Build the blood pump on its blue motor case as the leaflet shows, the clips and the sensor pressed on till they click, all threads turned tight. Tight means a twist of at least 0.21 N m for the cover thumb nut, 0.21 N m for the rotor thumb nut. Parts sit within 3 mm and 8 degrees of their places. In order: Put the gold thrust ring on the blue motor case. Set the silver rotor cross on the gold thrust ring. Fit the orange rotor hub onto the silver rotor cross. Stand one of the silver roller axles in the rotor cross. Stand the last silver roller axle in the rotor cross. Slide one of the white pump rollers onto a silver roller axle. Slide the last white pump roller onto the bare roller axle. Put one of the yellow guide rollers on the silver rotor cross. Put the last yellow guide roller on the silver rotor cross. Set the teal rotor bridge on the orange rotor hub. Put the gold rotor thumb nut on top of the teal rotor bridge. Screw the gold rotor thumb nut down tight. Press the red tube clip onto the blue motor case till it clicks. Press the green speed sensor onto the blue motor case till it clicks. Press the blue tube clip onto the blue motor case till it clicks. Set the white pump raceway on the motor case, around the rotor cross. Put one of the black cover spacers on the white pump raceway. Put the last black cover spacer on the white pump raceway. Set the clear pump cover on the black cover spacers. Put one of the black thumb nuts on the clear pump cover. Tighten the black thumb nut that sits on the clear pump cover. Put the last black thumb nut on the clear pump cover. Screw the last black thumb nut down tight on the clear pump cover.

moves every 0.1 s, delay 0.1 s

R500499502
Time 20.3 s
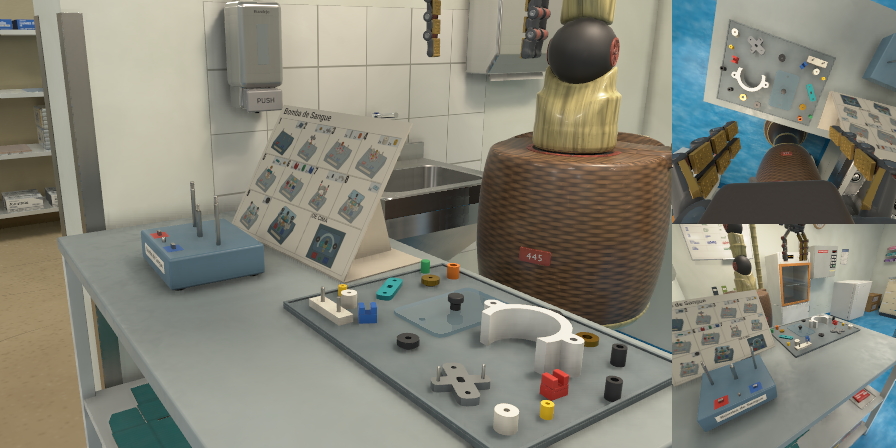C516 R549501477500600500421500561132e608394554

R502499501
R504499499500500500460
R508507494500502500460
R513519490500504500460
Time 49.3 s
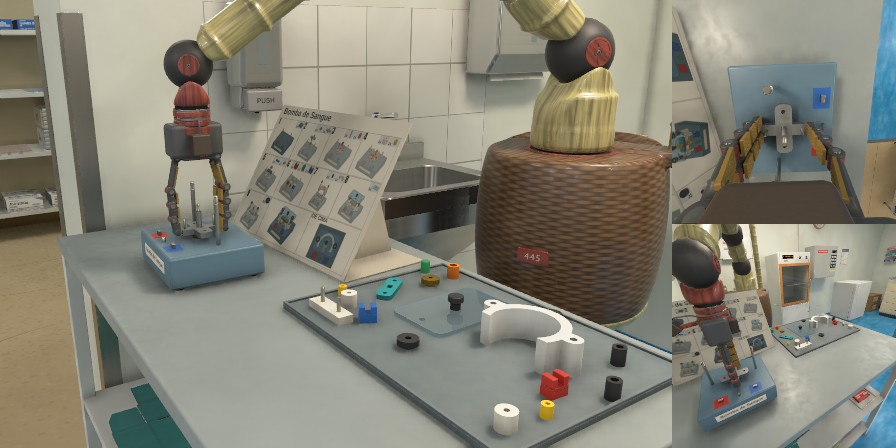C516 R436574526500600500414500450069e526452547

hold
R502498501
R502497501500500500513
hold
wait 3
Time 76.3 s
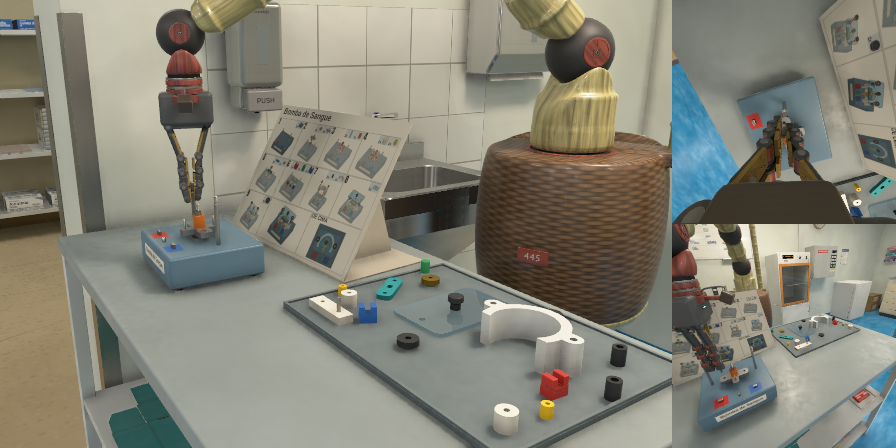C516 R432561534500600499596500526004e527447552

hold
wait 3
R501503500
R502509500501500500500
R502513500
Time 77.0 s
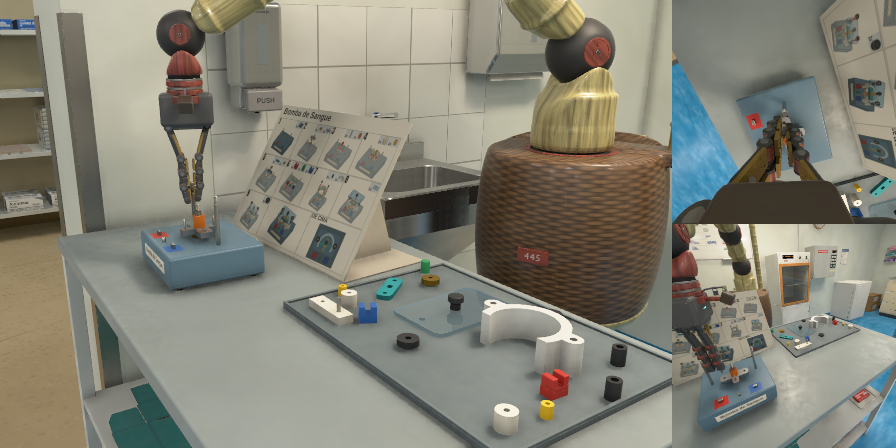C516 R432562534500600500596500526004e526447552

R502511500
R501508500
R502506500
R502504500
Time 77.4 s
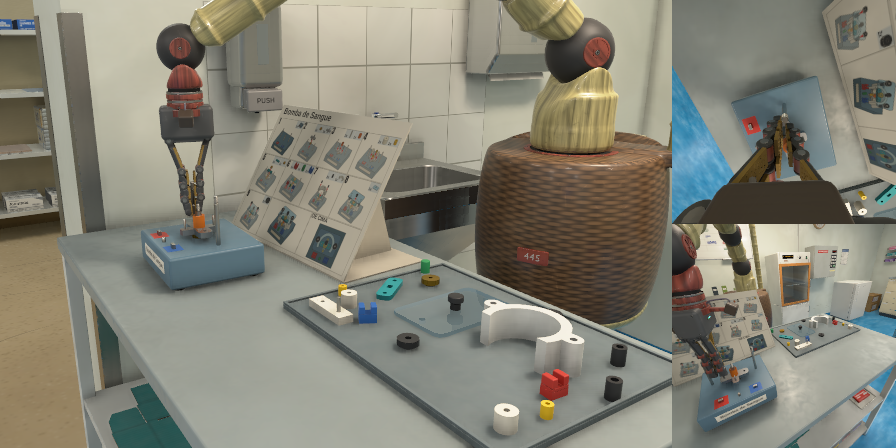C516 R432568534500600500596499526004e525450551

R502502500
hold
R501499500
hold
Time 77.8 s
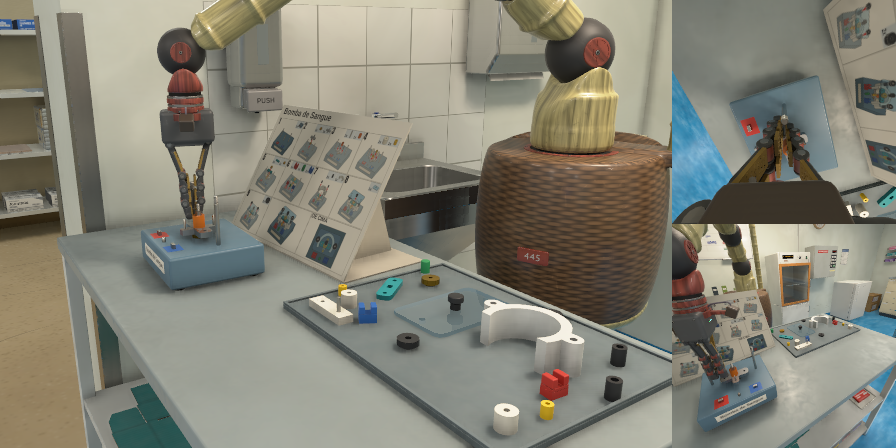C516 R432569534500600500596500526004e525451551

hold
hold
hold
R502499500500500500510
hold
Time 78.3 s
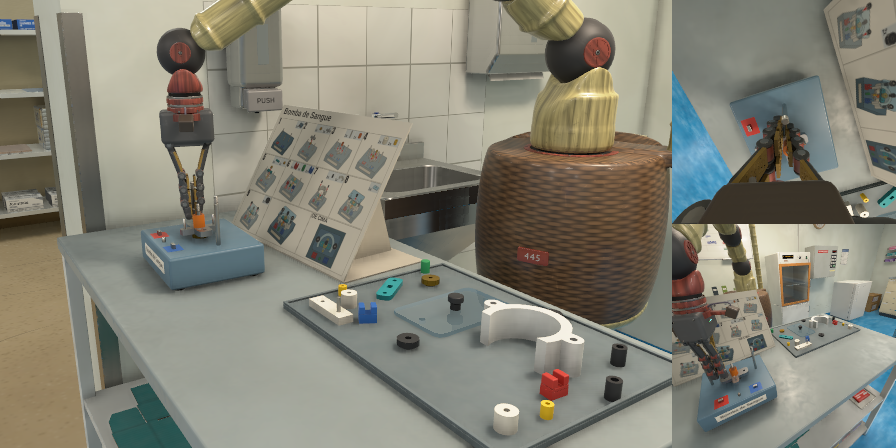C516 R432569534500600500596500526004e525452551

hold
hold
hold
hold
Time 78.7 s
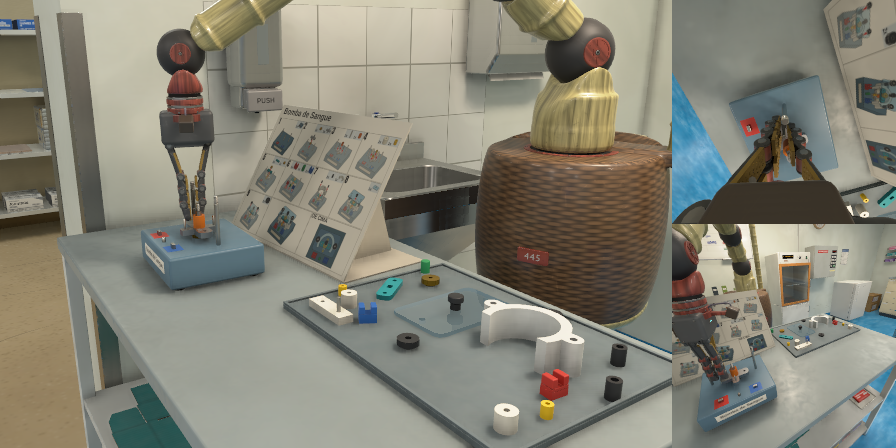C516 R432570534501600500596499526013e524452551

R502497501
hold
hold
hold
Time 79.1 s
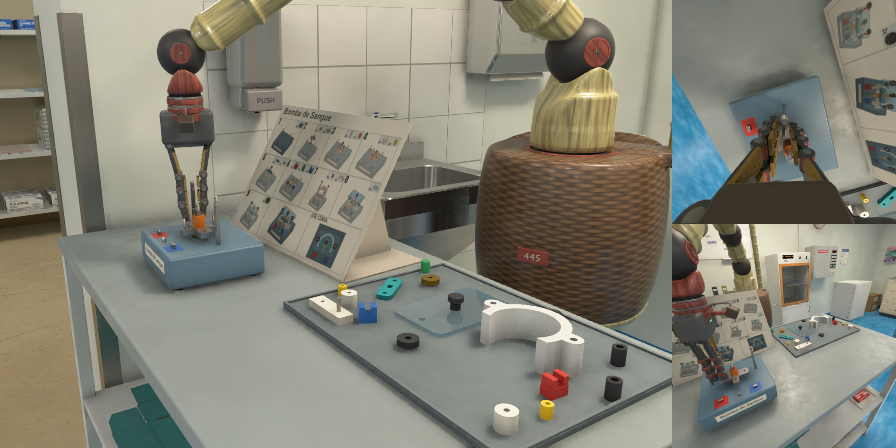C516 R432569534500600500596499526016e525452551

R501492500
R501483500
R501469500
R503459500
R503454499
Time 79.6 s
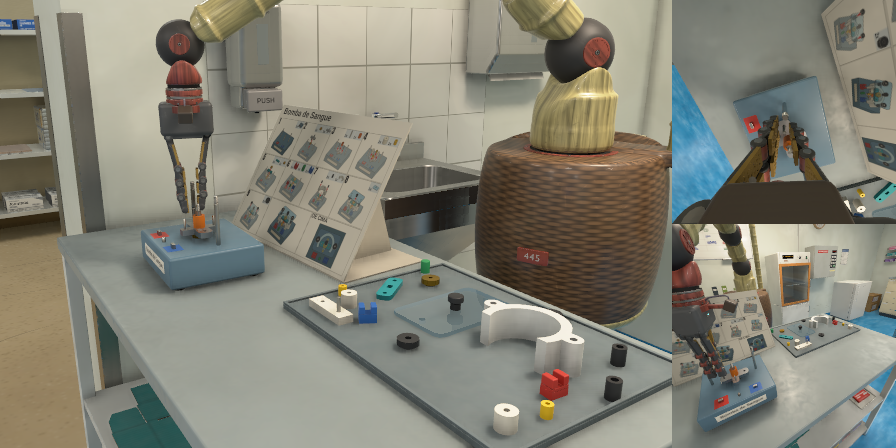C516 R432564534501600500596499526016e526449552

R506457496500499500504
R512465488500497500500
R521474479500494500500
R531487470500492500500
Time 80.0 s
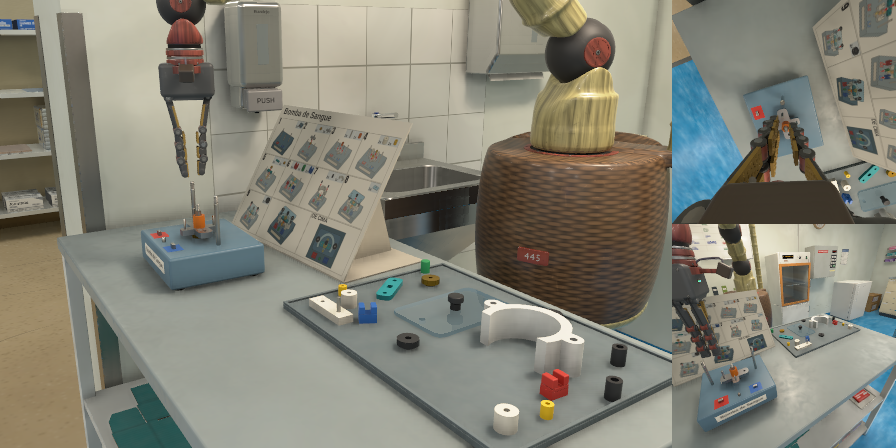C516 R434547532500600500596500528016e531440551

R537496463500490500500
R540505460500490499500
R540509461500490499500
R539512462500489499500
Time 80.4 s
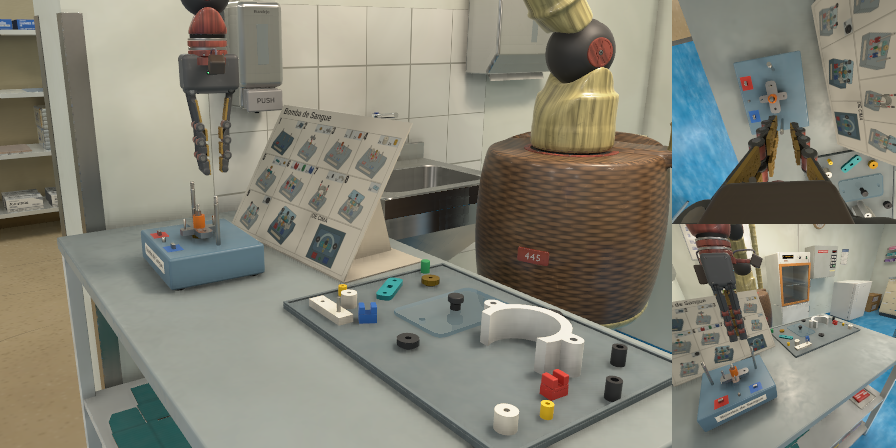C516 R448545518499600500592500540020e540432545

R538512462499489500500
R539513461499489500500
R540513461500490500500
R540512461500489500500
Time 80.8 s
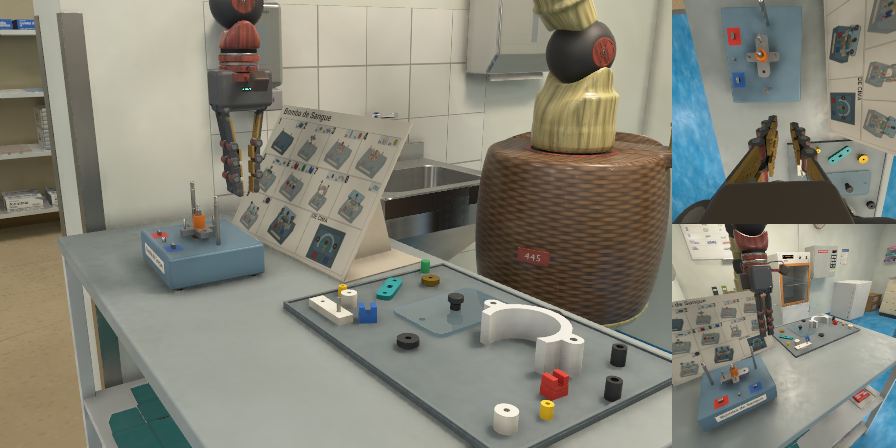C516 R463551502499600500584500554020e547428538

R539512461499489500500
R539512462499489500500
R539514462500490499500
R538514462500490499500
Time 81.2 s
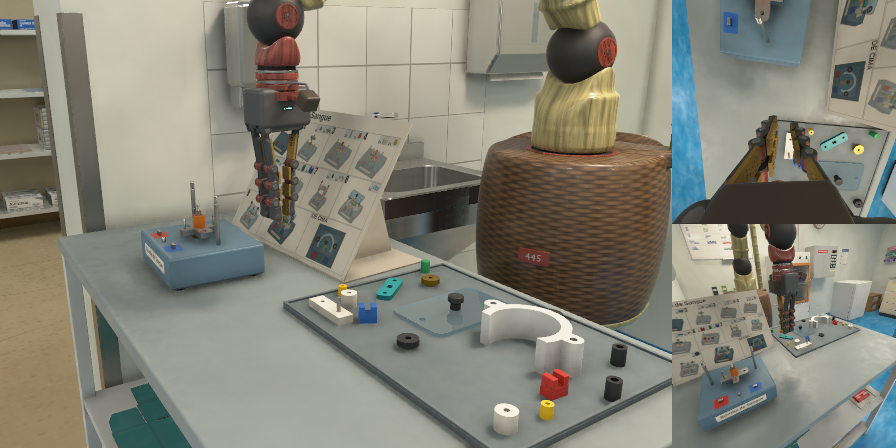C516 R479557486499600500575500566020e554427530

R538516462499490500500
R536519465499490500500
R533520469499491500500
R524522477499493500500
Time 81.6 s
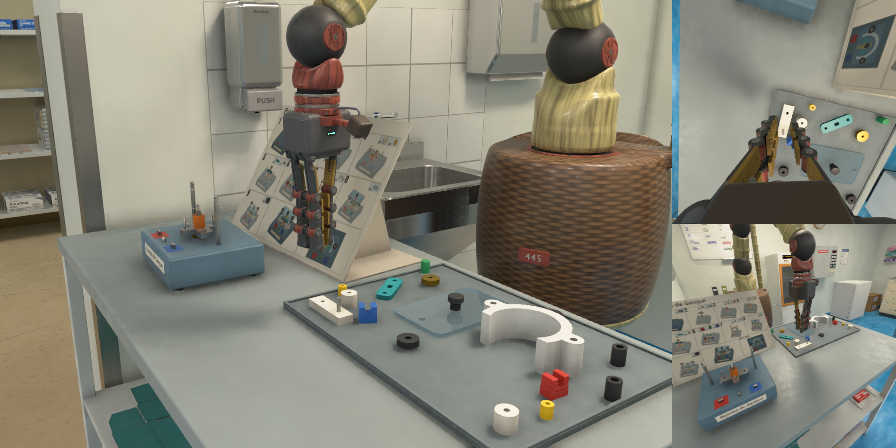C516 R492563472499600501566500575020e559429521

R516522485
R507518494
R502512498
R500507501
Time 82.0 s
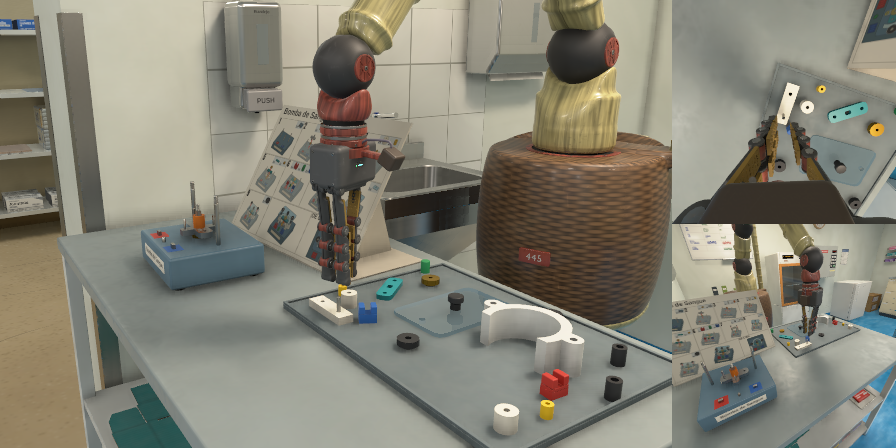C516 R501574463499600500560500580020e560434515

R501504502
R501500501500500500500
R501499501
hold
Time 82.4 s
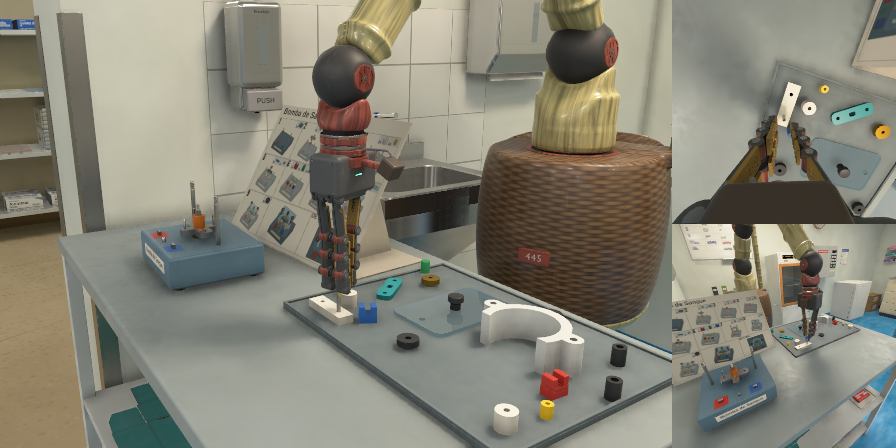C516 R501576463499600500560500580020e559435515

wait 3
R500498502
hold
hold
R500499501
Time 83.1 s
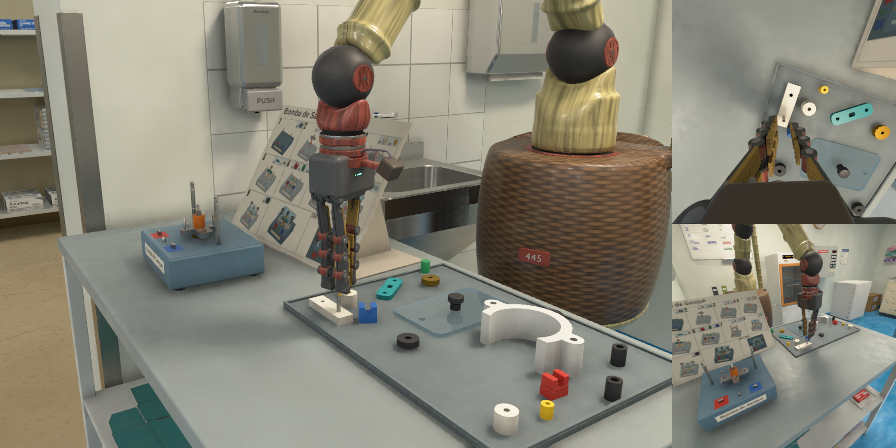C516 R501576463499600500560500580020e559435515

hold
hold
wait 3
R501502500
R501507500
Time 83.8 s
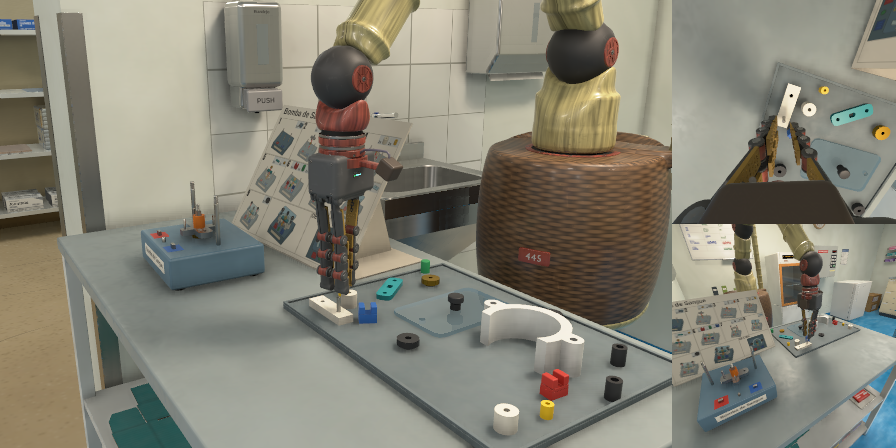C516 R501576464499600500560500580020e559435515

R501513501
R501515501
R501513501
R501509500
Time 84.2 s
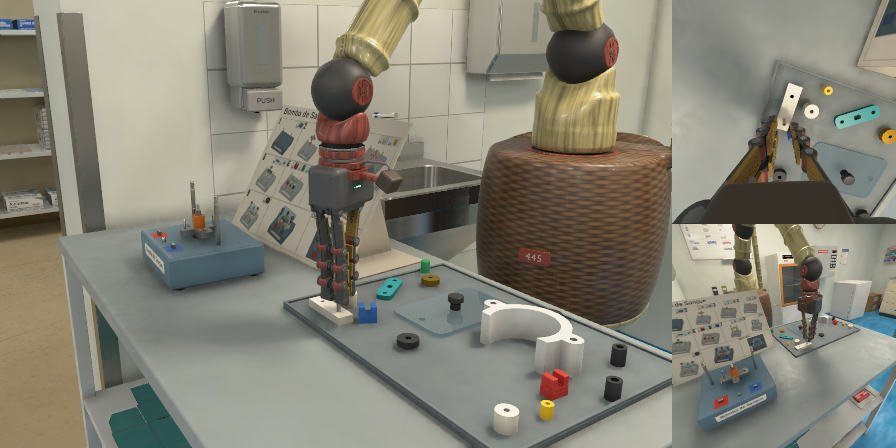C516 R501580463499600500560500580020e557438513

R500504500
R501502501
hold
hold
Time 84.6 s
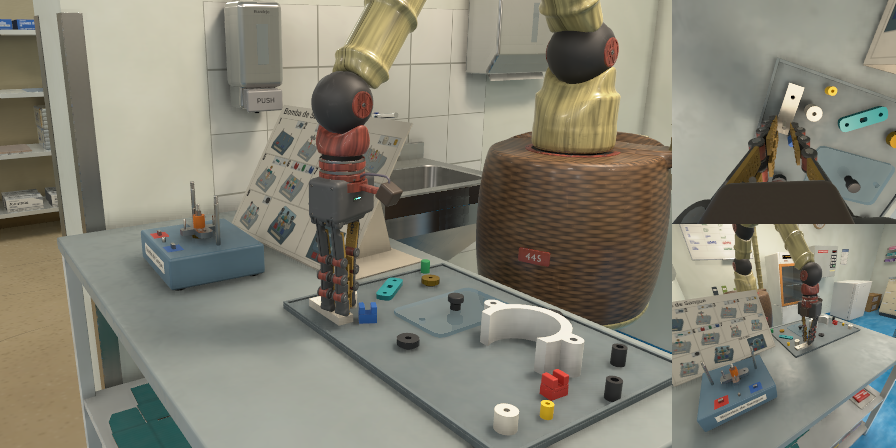C516 R501585463499600500560500580020e556440512

R501499501500500500480
hold
hold
hold
hold
